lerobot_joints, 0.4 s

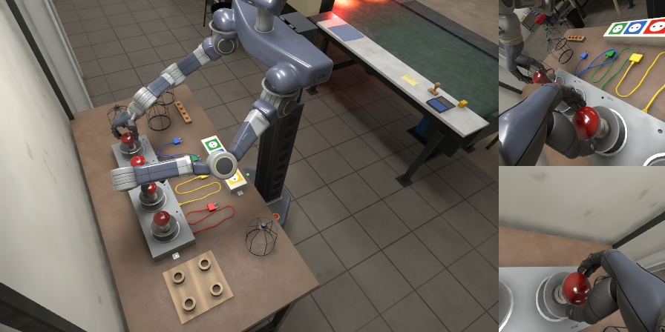R joints 22 53 -66 84 12 -98 76, 575 -145 145, 0 0 -100, 82 -58 0, 58, tips 16 10 125, 24 83 125, 6 83 126, -10 42 56, -22 42 51. L joints 16 69 -49 33 81 -102 -102, 575 147 144, 0 0 -100, 43 90 0, 58, tips 15 -10 124, 24 -84 126, 6 -83 126, -10 -42 57, -22 -42 52. Torso joints 626. Base. Camera 610 877 1117, -34 -52 -78, -88 48 6
{"right_j1.pos": 22.0, "right_j2.pos": 53.1, "right_j3.pos": -65.6, "right_j4.pos": 84.2, "right_j5.pos": 11.8, "right_j6.pos": -98.3, "right_j7.pos": 75.5, "right_grip.pos": 60, "right_thumb_x.pos": 15.9, "right_thumb_y.pos": 10.0, "right_thumb_z.pos": 124.6, "right_index_x.pos": 24.0, "right_index_y.pos": 83.0, "right_index_z.pos": 125.4, "right_middle_x.pos": 6.2, "right_middle_y.pos": 83.0, "right_middle_z.pos": 125.9, "right_ring_x.pos": -9.9, "right_ring_y.pos": 41.9, "right_ring_z.pos": 56.0, "right_little_x.pos": -21.7, "right_little_y.pos": 41.9, "right_little_z.pos": 51.2, "left_j1.pos": 16.0, "left_j2.pos": 69.0, "left_j3.pos": -48.7, "left_j4.pos": 33.4, "left_j5.pos": 80.6, "left_j6.pos": -102.0, "left_j7.pos": -102.5, "left_grip.pos": 61, "left_thumb_x.pos": 15.0, "left_thumb_y.pos": -9.8, "left_thumb_z.pos": 124.4, "left_index_x.pos": 23.8, "left_index_y.pos": -83.8, "left_index_z.pos": 125.7, "left_middle_x.pos": 5.7, "left_middle_y.pos": -82.5, "left_middle_z.pos": 125.7, "left_ring_x.pos": -10.0, "left_ring_y.pos": -41.6, "left_ring_z.pos": 56.7, "left_little_x.pos": -22.3, "left_little_y.pos": -41.7, "left_little_z.pos": 51.7, "t1.pos": 626.5, "forward.pos": 0.0, "left.pos": 0.0, "turn_left.pos": 0.0}

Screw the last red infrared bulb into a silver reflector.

{"right_j1.pos": 25.7, "right_j2.pos": 52.5, "right_j3.pos": -67.2, "right_j4.pos": 86.9, "right_j5.pos": 14.1, "right_j6.pos": -93.4, "right_j7.pos": 68.2, "right_grip.pos": 64, "right_thumb_x.pos": 14.9, "right_thumb_y.pos": 8.1, "right_thumb_z.pos": 124.6, "right_index_x.pos": 24.0, "right_index_y.pos": 84.9, "right_index_z.pos": 125.4, "right_middle_x.pos": 6.1, "right_middle_y.pos": 85.0, "right_middle_z.pos": 125.8, "right_ring_x.pos": -9.9, "right_ring_y.pos": 40.9, "right_ring_z.pos": 62.0, "right_little_x.pos": -21.8, "right_little_y.pos": 39.3, "right_little_z.pos": 57.7, "left_j1.pos": 19.7, "left_j2.pos": 66.2, "left_j3.pos": -49.2, "left_j4.pos": 40.3, "left_j5.pos": 81.1, "left_j6.pos": -98.1, "left_j7.pos": -93.2, "left_grip.pos": 64, "left_thumb_x.pos": 15.0, "left_thumb_y.pos": -9.1, "left_thumb_z.pos": 124.4, "left_index_x.pos": 23.8, "left_index_y.pos": -84.8, "left_index_z.pos": 125.7, "left_middle_x.pos": 5.7, "left_middle_y.pos": -83.8, "left_middle_z.pos": 125.7, "left_ring_x.pos": -10.0, "left_ring_y.pos": -40.2, "left_ring_z.pos": 62.2, "left_little_x.pos": -21.1, "left_little_y.pos": -38.3, "left_little_z.pos": 56.2, "t1.pos": 626.6, "forward.pos": 0.0, "left.pos": 0.0, "turn_left.pos": 0.0}
